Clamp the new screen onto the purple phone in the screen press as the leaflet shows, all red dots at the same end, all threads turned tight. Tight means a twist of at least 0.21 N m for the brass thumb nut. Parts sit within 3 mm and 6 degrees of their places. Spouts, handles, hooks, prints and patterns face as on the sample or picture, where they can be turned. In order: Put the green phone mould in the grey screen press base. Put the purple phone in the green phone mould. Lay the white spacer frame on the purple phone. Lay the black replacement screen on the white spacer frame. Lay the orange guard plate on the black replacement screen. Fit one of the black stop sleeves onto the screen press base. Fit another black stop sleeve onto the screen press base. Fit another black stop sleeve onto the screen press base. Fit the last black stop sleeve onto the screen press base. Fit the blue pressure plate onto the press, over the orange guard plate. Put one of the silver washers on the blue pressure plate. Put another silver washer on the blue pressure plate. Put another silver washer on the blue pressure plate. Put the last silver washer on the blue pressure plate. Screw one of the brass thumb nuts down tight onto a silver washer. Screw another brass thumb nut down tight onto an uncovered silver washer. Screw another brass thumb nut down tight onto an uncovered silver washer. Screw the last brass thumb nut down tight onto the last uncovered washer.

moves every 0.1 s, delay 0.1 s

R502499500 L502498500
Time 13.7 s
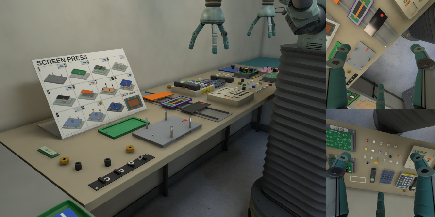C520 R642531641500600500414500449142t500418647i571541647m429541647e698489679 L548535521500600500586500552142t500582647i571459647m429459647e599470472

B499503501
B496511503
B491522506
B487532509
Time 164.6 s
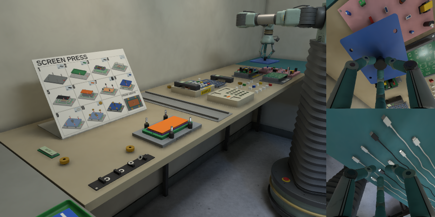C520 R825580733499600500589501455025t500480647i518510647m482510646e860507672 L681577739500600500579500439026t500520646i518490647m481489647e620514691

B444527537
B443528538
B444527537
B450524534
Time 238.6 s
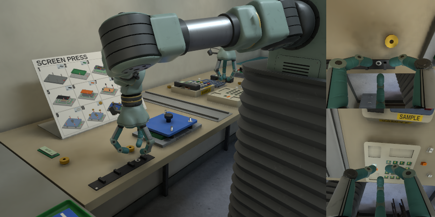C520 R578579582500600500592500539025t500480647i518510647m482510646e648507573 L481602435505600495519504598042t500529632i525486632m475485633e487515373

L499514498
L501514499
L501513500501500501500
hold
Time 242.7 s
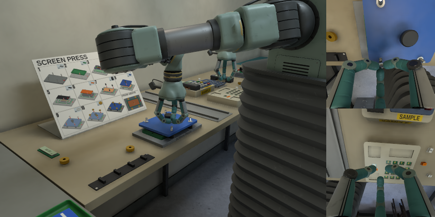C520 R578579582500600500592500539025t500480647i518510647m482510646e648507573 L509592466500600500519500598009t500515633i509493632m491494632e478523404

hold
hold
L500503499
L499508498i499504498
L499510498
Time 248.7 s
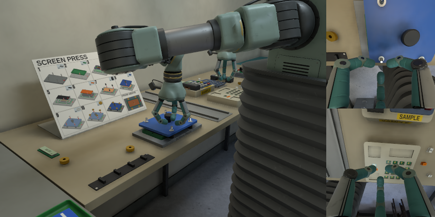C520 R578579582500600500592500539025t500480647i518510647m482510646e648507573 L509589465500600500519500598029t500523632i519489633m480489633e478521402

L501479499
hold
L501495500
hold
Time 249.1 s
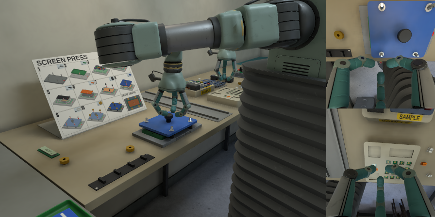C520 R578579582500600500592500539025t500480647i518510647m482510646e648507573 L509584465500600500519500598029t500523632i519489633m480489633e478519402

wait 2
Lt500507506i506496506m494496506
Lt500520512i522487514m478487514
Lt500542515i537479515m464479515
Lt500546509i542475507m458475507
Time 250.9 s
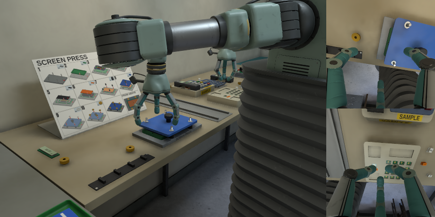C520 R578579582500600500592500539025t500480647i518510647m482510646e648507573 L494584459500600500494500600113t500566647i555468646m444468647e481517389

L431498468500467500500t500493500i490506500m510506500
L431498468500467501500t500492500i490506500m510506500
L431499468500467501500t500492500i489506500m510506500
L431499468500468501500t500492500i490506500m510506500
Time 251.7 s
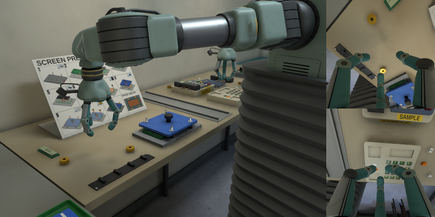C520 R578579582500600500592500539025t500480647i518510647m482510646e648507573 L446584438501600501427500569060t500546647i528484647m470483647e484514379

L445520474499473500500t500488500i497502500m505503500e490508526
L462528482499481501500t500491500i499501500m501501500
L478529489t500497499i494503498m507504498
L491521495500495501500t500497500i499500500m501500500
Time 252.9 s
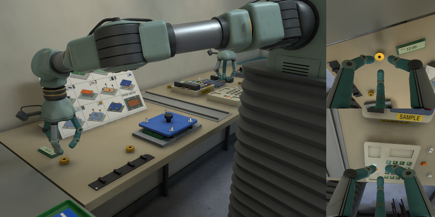C520 R578579582500600500592500539025t500480647i518510647m482510646e648507573 L428596430500600500410500544038t500528647i523487646m477487646e482518387

L502520497
L502520498500500501500
L501517499
L502514500
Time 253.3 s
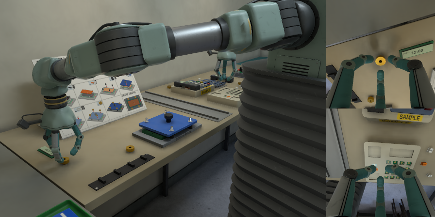C520 R578579582500600500592500539025t500480647i518510647m482510646e648507573 L428602429500600500410500544039t500528647i524486646m477487646e482521388

hold
L502504500
hold
hold
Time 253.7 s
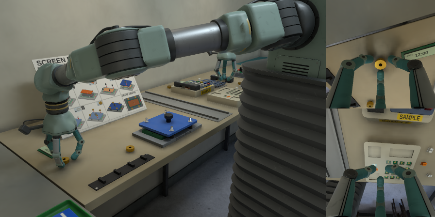C520 R578579582500600500592500539025t500480647i518510647m482510646e648507573 L428605429500600500410500544039t500528647i524486646m477487646e482522388

hold
Lt500496500i497502500m503502500
Lt500495500i496502500
Lt500495500i496502500m504502500
Lt500495500i496502500m504502500
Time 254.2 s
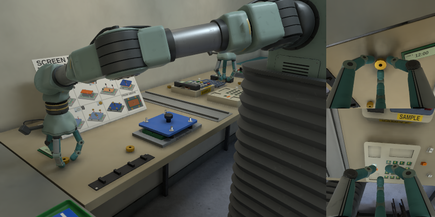C520 R578579582500600500592500539025t500480647i518510647m482510646e648507573 L428605429500600500410500544032t500524647i521488647m479488646e482522388

Lt500495500i496503500m504502500
Lt500495500i496503500m504502500
Lt500497500i496503500m501501500
Lt500497498i497502498m503502498
Lt500493497i491505496m508505496
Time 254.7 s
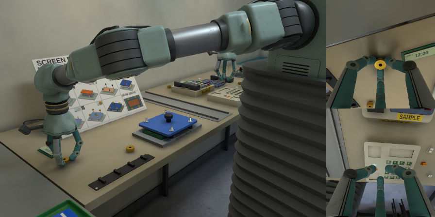C520 R578579582500600500592500539025t500480647i518510647m482510646e648507573 L428605429500600500410500544024t500519647i517490647m482489647e482522388

Lt500490495i488507493m512507494
L501497500t500492497i491505495m509505496
L501491500m509505496
L501483500
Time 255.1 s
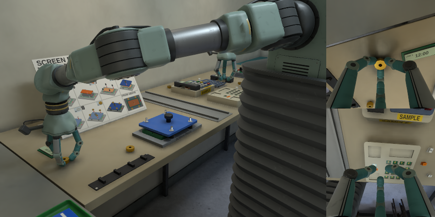C520 R578579582500600500592500539025t500480647i518510647m482510646e648507573 L428605429500600500410500544022t500518646i516490646m483490646e482522388

L502469499i490506496
L504457501500499500500t500492496i490506495
L513449507500495500500m510506495
L525448514500491500500
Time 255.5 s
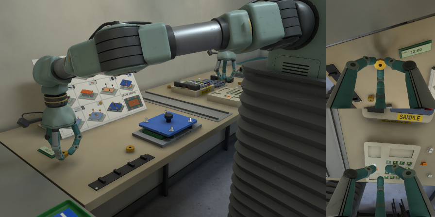C520 R578579582500600500592500539025t500480647i518510647m482510646e648507573 L428596429500600500410500543022t500518646i517490646m483490646e482517385

L539460522500485500500i489507495
L550475528500480500500t500491496i488507494m512507494
L556488532500477499500t500490496i487508493
L559494533500476499500
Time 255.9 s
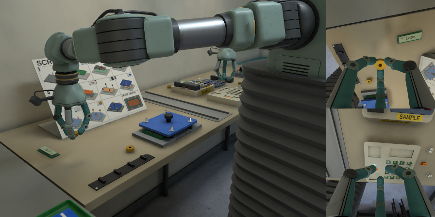C520 R578579582500600500592500539025t500480647i518510647m482510646e648507573 L438585435499600500405499531022t500518646i517490646m483490646e484514381

L560497534500475499500
L560498534500475500500
L560499534500475500500
L560499534500475500500
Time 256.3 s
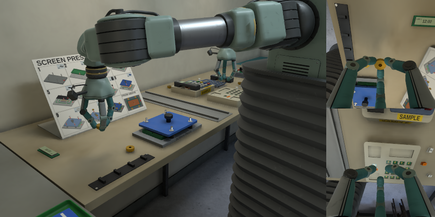C520 R578579582500600500592500539025t500480647i518510647m482510646e648507573 L456584445499600500400499505022t500518646i517490646m483490646e484515381

L560499534500475499500
L560499534500475499500e491509526
L559498534500475499500e490510531
L560498534500475500500e490512538
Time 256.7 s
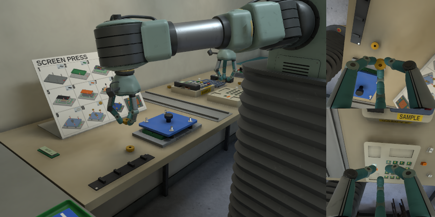C520 R578579582500600500592500539025t500480647i518510647m482510646e648507573 L477584457500600500403500476022t500518646i517490646m483490646e481518389

L559498534500475500500e490514542
L560498534500475500500
L559499534500475500500
L559499534501475500500
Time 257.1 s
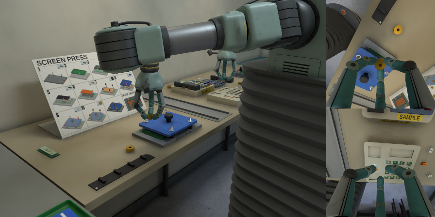C520 R578579582500600500592500539025t500480647i518510647m482510646e648507573 L493584467499600499411499454022t500518646i517490646m483490646e479521398

L559499534501475500500
L559499533501475500500
L558499533500476499500
L555500531500478499500
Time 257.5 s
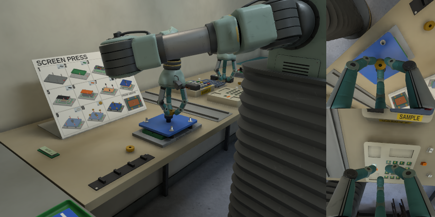C520 R578579582500600500592500539025t500480647i518510647m482510646e648507573 L513584479499600500429500429022t500518646i517490646m483490646e479530421

L543506524500483499500
L529512515500488500500
L515512507
hold
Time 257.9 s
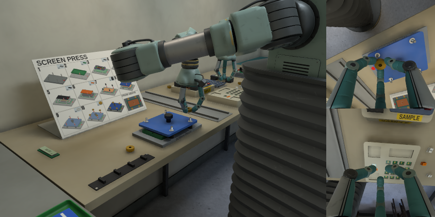C520 R578579582500600500592500539025t500480647i518510647m482510646e648507573 L526586486500600500442500418022t500518646i517490646m483490646e481535433

hold
L501500499
hold
hold
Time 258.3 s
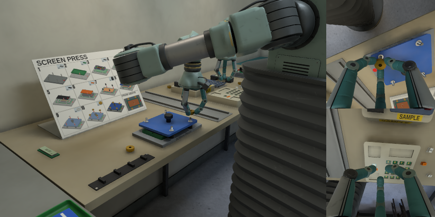C520 R578579582500600500592500539025t500480647i518510647m482510646e648507573 L527588487500600500445500417022t500518646i517490646m483490646e482537434

hold
hold
L500499499
L500499498
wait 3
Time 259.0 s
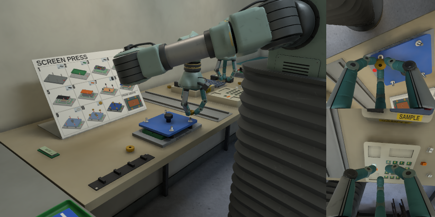C520 R578579582500600500592500539025t500480647i518510647m482510646e648507573 L527588487500600500445500417022t500518646i517490646m483490646e482537434

L500503499
L500507499
L500510498
L500509499
hold
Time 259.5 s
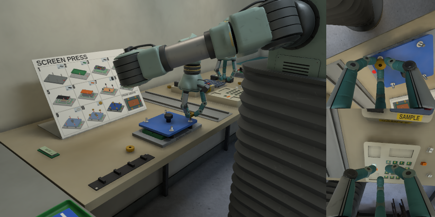C520 R578579582500600500592500539025t500480647i518510647m482510646e648507573 L527590486500600500445500417022t500518646i517490646m483490646e482538433

hold
hold
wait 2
L501503499
L501506499500502500500
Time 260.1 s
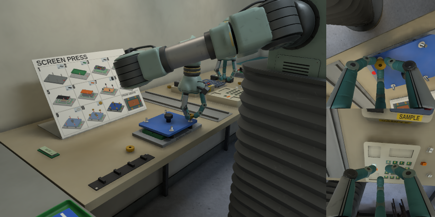C520 R578579582500600500592500539025t500480647i518510647m482510646e648507573 L527592487500600500445500417022t500518646i517490646m483490646e482539433

L501506499500515500500
L500503499500532500500
L500500499500551500500
L500499498500565500500
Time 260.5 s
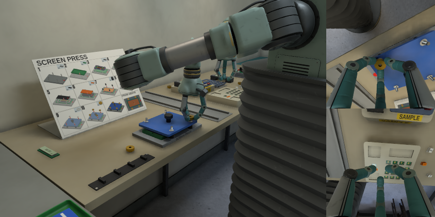C520 R578579582500600500592500539025t500480647i518510647m482510646e648507573 L527593487500600500435500424022t500518646i516490646m483490646e482539433

L501499498500573500500e493474506
L501499498500577500500m514506494
L501499498500578500500
L501499498500579500500
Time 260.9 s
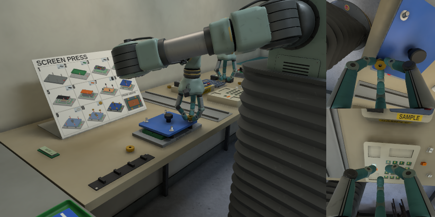C520 R578579582500600500592500539025t500480647i518510647m482510646e648507573 L527594487499600500400499498022t500517646i516490646m482490646e480530435

L501499498500579500500
L501499498500579500500
L501499498500579500500t500490495i489509494
L501500498499579500500
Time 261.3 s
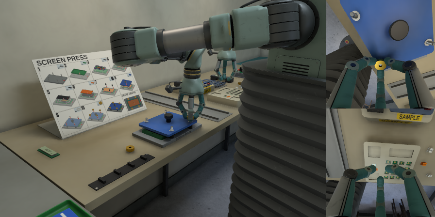C520 R578579582500600500592501539025t500480647i518510647m482510646e648507573 L527593487499600501425499566022t500518646i515490646m482490646e479524436

L500500498499579500500e499474510
L500499498499579500500
L500499498500579500500
L500499498500579500500
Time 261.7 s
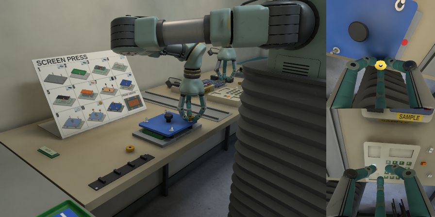C520 R578579582500600500592501539025t500480647i518510647m482510646e648507573 L527594487500600500512500599022t500518646i516491646m483491646e479514439

L500499498500579500500
L500499498500579500500e503475511
L500499498500579500500
L500499498500579500500
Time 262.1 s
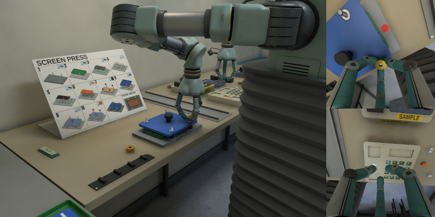C520 R578579582500600500592501539025t500480647i518510647m482510646e648507573 L527594487500600500576500565022t500519646i516491646m483491646e479509442

L500499498500579500500
L500499498500580500500e508474516
L500500499500580500500
L500499499500579500500
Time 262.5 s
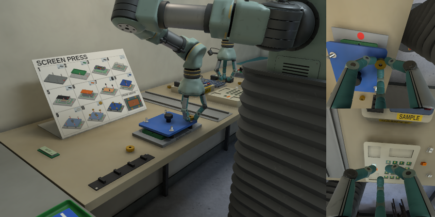C520 R578579582500600500592501539025t500480647i518510647m482510646e648507573 L527594487500600500599500485022t500518646i517491646m484490646e481501445

L500500499500579500500
L500499499500578500500
L501499499500571500500e506487510
L501499498500560500500e501500502
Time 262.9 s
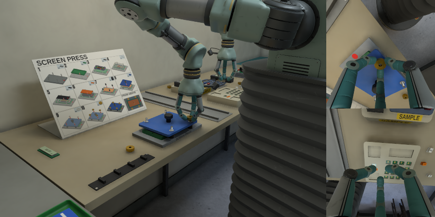C520 R578579582500600500592500539025t500480647i518510647m482510646e648507573 L527594487500600500554500416022t500518646i517491646m484490646e484493450

L501499498500541500500
hold
hold
hold
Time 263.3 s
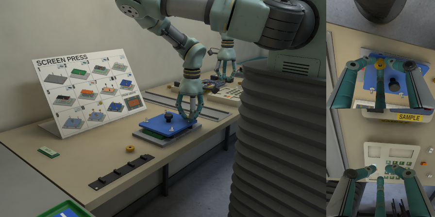C520 R578579582500600500592500539025t500480647i518510647m482510646e648507573 L527594487500600500502500400022t500518646i517490646m484490646e484492450

hold
hold
L501499499500498500500t500493497i490506495m509505495e498506498
L501499499500494500500t500498499i496502499m503502499e495512493
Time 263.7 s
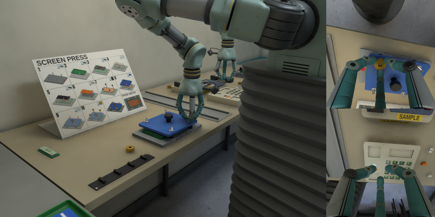C520 R578579582500600500592501539025t500480647i518510647m482510646e648507573 L527594487500600500501500400022t500518646i517490646m484490646e484492450

L501499499500481500500t500501500i501500500m499500500
L501500499500466500500t500502500i502499500m499499500
L501500499500448500500t500503500i503498500m497499500
L500499500500435500500t500504500i503498500m497498500
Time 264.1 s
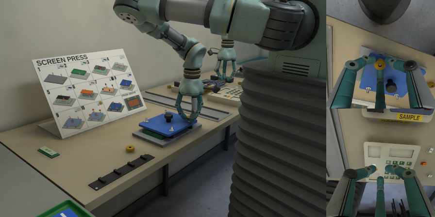C520 R578579582500600500592501539025t500480647i518510647m482510646e648507573 L527594486500600500523500403026t500520646i519490647m482488646e482496448

L500499500500427500500t500505500i503498500m496499500
L501499499500423500500
L501499499500422501500
L501499499500422501500
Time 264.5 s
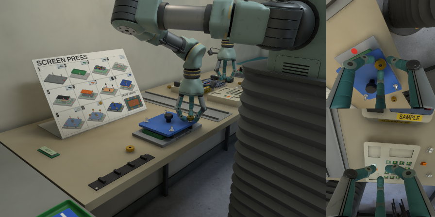C520 R578579582500600500592501539025t500480647i518510647m482510646e648507573 L527594487500600500584500446034t500525646i522488647m478487646e480503444

L500499499500423500500
L500499499500424500500
L500499499500424500500e499521492
L501499499500423500500
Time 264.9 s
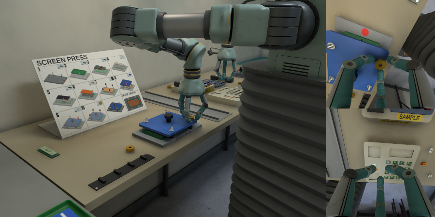C520 R578579582500600500592501539025t500480647i518510647m482510646e648507573 L527594487500600500596500526035t500525646i522488647m478487646e479511441

L501499500500422500500
L501499500500421500500
L501499499500421501500
L500499499500421501500
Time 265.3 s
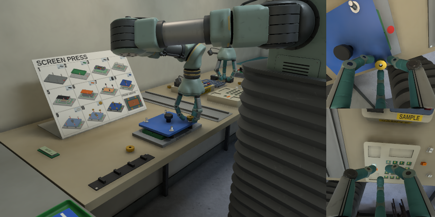C520 R578579582500600500592500539025t500480647i518510647m482510646e648507573 L527594487500600500544500590035t500525646i522488647m478487646e479518438

L501499499500422501500
L501499499500422500500
L501499499500422500500
L501499499500421500500
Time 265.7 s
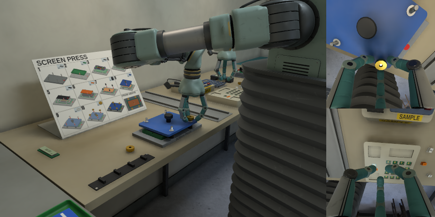C520 R578579582500600500592500539025t500480647i518510647m482510646e648507573 L527594487500600500462500593035t500525646i522488647m478487646e480526436

L500499499500421500500
L500499499500421500500
L500499500500422500500
L501499499500422500500
